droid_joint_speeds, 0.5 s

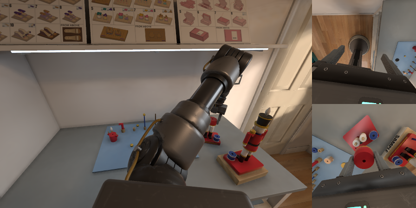R joints 48 140 -127 74 -28 47 -19, -248 -746 186, 1 1 -100, -85 52 0, 57. L joints 160 -12 -138 77 -27 80 -163, 456 -24 504, 0 0 -100, 0 -100 0, 110. Torso joints 711. Base. Head -85 28. Camera 57 -91 636, 8 -88 -47, -100 -9 0

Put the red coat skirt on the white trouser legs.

[0.06, -0.01, -0.04, -0.01, 0.01, -0.05, -0.01, 0.57, 0.00, 0.00, 0.00, 0.00, 0.00, 0.00, 0.00, 0.00, 0.000, 0.000, 0.000, 0.000, 0.00, 0.00]
